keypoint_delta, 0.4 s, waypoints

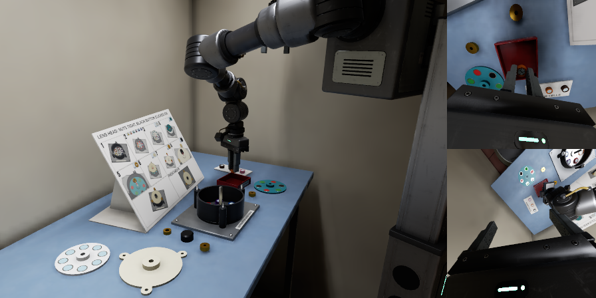R 184 -9 1179, 0 100 0, -76 0 -65, 110. L 47 410 1115, 0 100 0, -58 0 82, 20. Base. Camera 479, 1 29 96, 100 -2 0

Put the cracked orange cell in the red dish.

R500500500 L499535500512501484488501517 B500500500
